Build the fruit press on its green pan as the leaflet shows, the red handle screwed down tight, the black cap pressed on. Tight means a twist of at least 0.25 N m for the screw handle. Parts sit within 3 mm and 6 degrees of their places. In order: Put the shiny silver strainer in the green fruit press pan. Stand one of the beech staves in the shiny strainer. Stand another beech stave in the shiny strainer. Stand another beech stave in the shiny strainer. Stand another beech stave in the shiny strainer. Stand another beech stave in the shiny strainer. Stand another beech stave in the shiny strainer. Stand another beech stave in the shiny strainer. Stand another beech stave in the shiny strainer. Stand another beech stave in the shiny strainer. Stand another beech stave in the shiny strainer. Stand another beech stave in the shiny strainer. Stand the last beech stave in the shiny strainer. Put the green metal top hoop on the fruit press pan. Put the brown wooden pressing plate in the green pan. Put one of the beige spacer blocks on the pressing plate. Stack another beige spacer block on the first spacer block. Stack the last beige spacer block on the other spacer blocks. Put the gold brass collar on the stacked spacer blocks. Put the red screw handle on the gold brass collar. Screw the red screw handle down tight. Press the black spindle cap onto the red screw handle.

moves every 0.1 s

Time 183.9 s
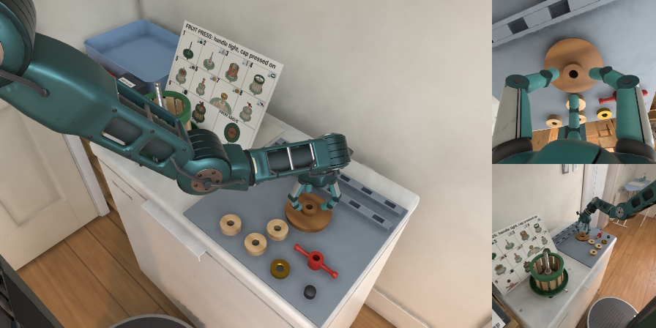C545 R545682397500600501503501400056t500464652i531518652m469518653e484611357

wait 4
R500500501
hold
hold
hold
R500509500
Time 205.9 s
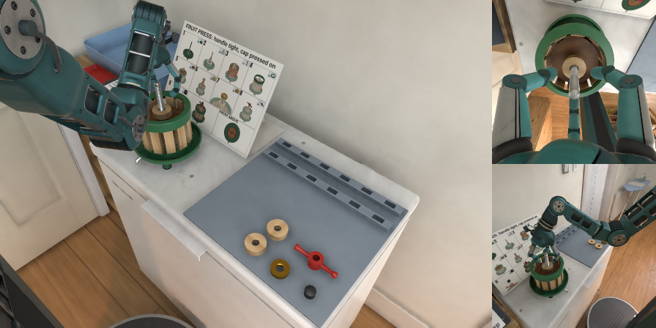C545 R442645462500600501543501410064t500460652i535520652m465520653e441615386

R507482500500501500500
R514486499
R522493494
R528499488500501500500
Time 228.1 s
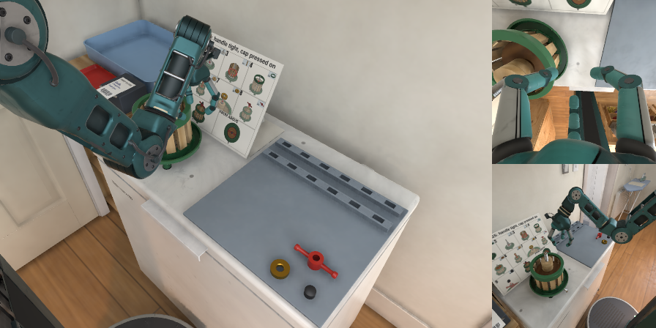C545 R471647441499600501535501406060t500462653i533519652m467519653e451620374

R537519451499503500500
R536520450499503500500
R535520450499504500500
R534520450499504500500
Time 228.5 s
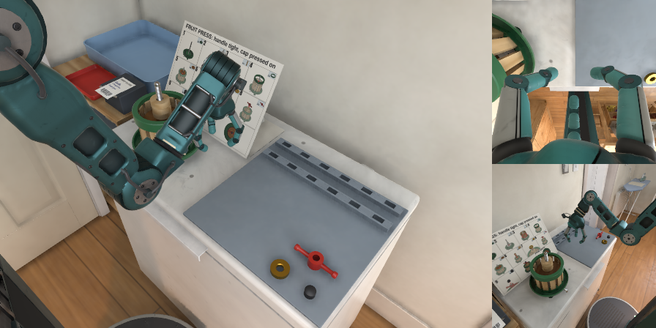C545 R486655420498600501529501404060t500462653i533519652m467519653e452625360

R533519449499504500500
R533519448499504500500
R533519448499504500500
R532519448499504499500
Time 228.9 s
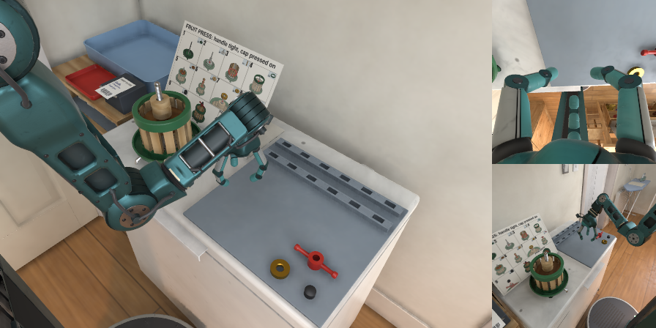C545 R500663398498600501524501403060t500462653i533519652m467519653e452627350

R531520448499504499500
R531520448499504499500
R530520447499504499500
R529521448499504499500
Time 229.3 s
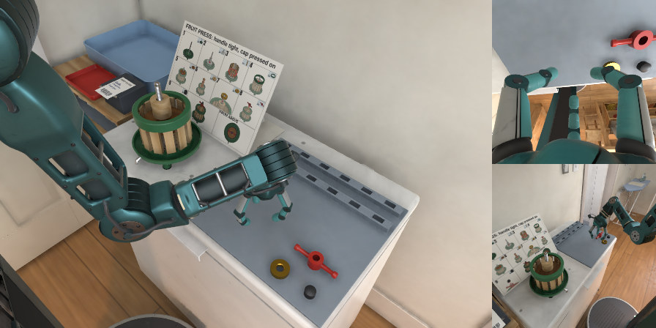C545 R513672375499600501518501402060t500462653i533519652m467519653e454627344

R528523449499504499500
R524524455499504499500
R519523464500503499500
R512520477
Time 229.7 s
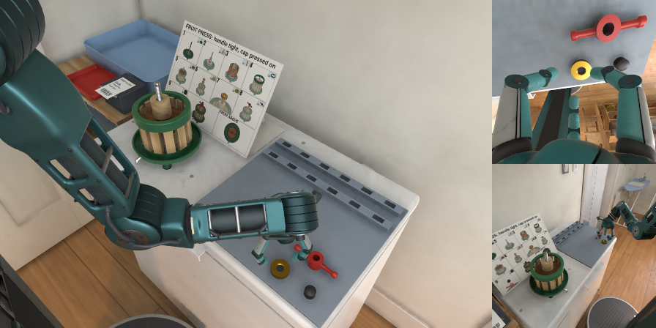C545 R523682358499600501513501401060t500462653i533519652m467519653e459626340

R505517488499501499500
R502511495
R501506497
hold
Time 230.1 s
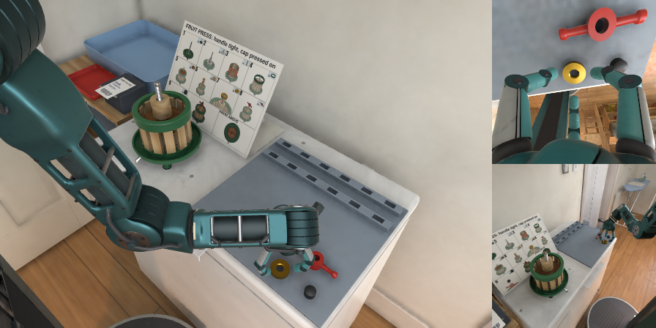C545 R524686356500600500513500401060t500462653i533519652m467519653e460625339

hold
hold
hold
hold
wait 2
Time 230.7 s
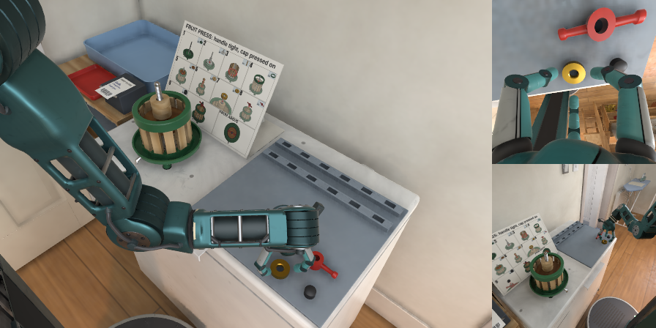C545 R524686356500600500513500401060t500462653i533519652m467519653e460625339

R499500501
hold
hold
hold
R501509500
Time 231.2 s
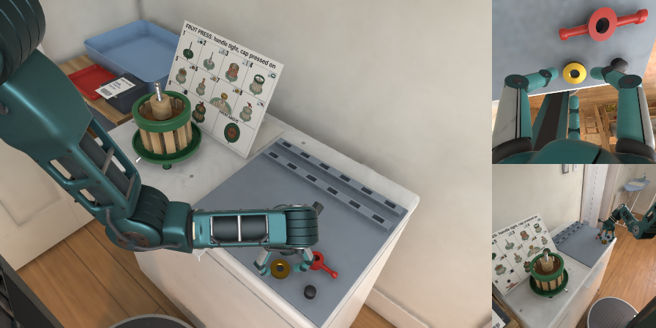C545 R524686356500600500513500401060t500462653i533519652m467519653e460626339

R501517500
R501520500
R501517500
R500510500
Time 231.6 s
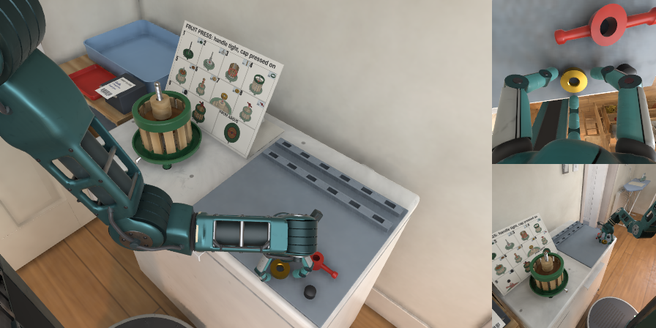C545 R524694356500600500513500401060t500462653i533519652m467519653e461625339

hold
hold
Rt500503500i498499501m502499500
Rt500509500i493496501m507496500
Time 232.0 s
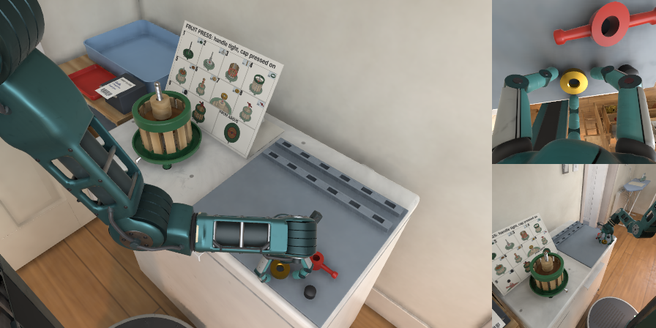C545 R524694356500600500513500401059t500463653i533519652m467519652e462625339

Rt500513500i490494500m510494500
Rt500513500i489494500m510494500
Rt500501500
R499502500t500506497i492495496m509495496
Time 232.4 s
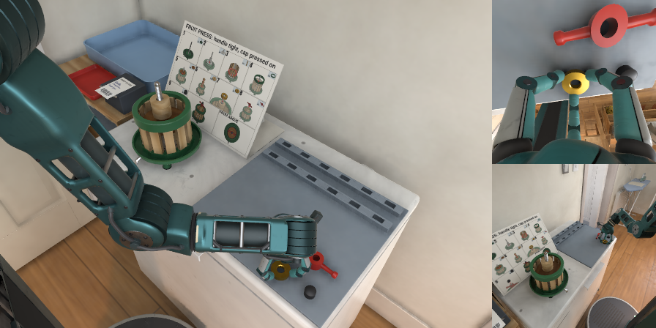C545 R525694356501600500513500401040t500473654i525515653m475515653e461625339

Rt500515492i482490490m519489490
R500500500t500521489i475486485m525485485
R500491500t500520491
R499481501t500518492m524486487
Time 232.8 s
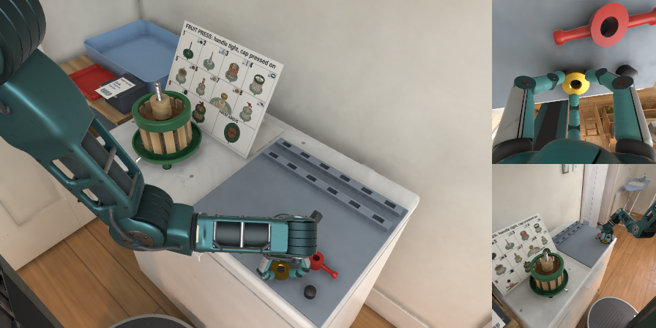C545 R524693356500600500513500401037t500475651i525514652m477514651e461625339

R498476504
R495475509500499500500
R489473519500498500500
R483471530500497501500
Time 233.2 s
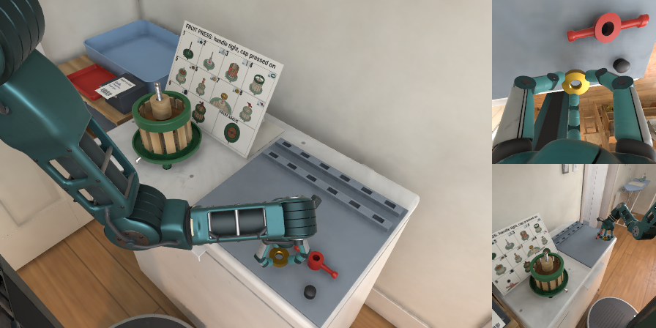C545 R522682360500600500514500401037t500475651i525514652m477514651e458626340

R476470540500497501500
R471470546500496500500
R467472549500496500500
R466473550500496500500
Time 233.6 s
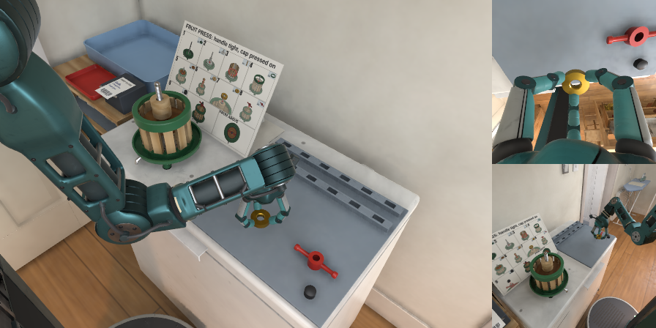C545 R510670378500600500519500402037t500475651i525514652m477514651e452628344

R466474549501495501500
R466474549501495501500
R466474549501496501500
R465474549501496500500
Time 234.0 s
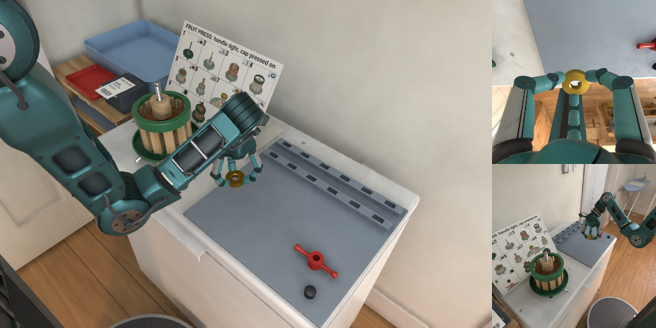C545 R495659399500600500526500403037t500475651i525514652m477514651e449628349

R465474549500496500500
R464474549500496501500
R464474548501496501500
R464474547501496500500
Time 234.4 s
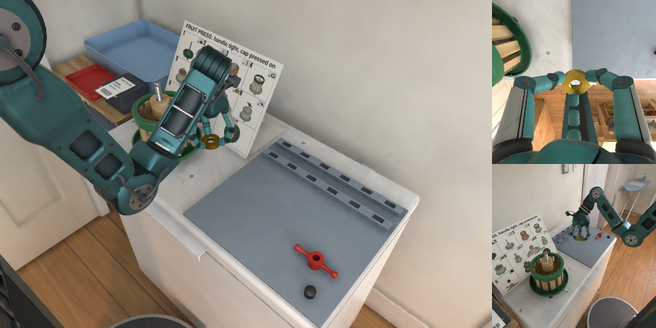C545 R480648419500600499531500405037t500475651i525514652m477514651e450626359

R463474547501496500500
R462475547501496501500
R461475547501496501500
R461475546501497500500
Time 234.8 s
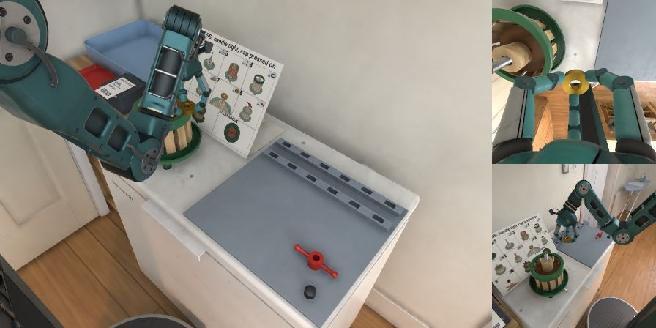C545 R463637439500600500537500407037t500475651i525514652m477514651e449620375

R462477545501497500500
R463481542500497500500
R468487536500497500500
R474494528501497500500
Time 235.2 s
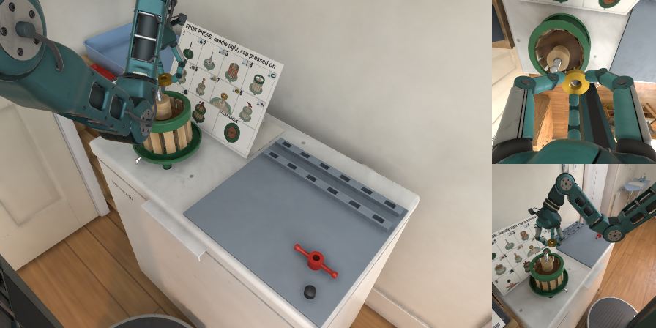C545 R448630457500600499541499409037t500475651i525514652m477514651e444612390

R483502518
R490507510
R496507504m524487487
R499504501m524487487
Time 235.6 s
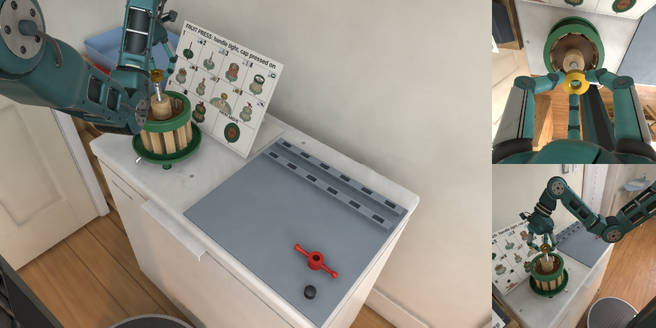C545 R442632462500600500542500409037t500475651i525514652m477514651e442611392

R500501500m524487487
Rm524487487
R500500500m524488487
Rm525488487
Rm525488487
Rm525488487
Rm525488487
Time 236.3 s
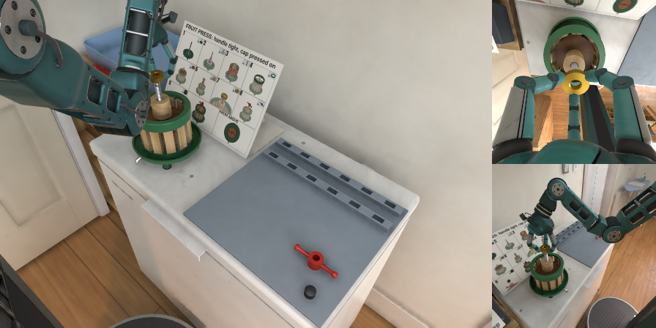C545 R442632462500600500542500409037t500475651i525514652m477514651e442611392

R500499499m525488486
Rm525488486
Rm525488487
Ri475486486m525488487
Ri475486486m525488487
R500502500m525488487
R499507501m525488487
R499512501m525488487
